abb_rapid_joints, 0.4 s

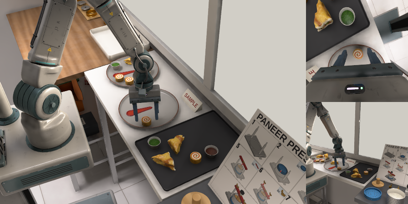R joints -36 30 -35 133 12 26 101, 404 -7 913, -6 -20 -98, -96 30 0, 63. Torso joints 568. Base. Camera 136 -875 1768, 24 72 -65, 93 -36 -5
MoveAbsJ [-36.1,30.2,-34.6,133.4,12.1,26.0,100.8], vmax, fine, tool0;
g_MoveTo 63.5;
Set_torso [568.1];
Set_base [0.0,0.0,0.0];

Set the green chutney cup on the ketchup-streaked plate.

MoveAbsJ [-13.0,25.0,-30.6,135.7,27.9,25.2,93.6], vmax, fine, tool0;
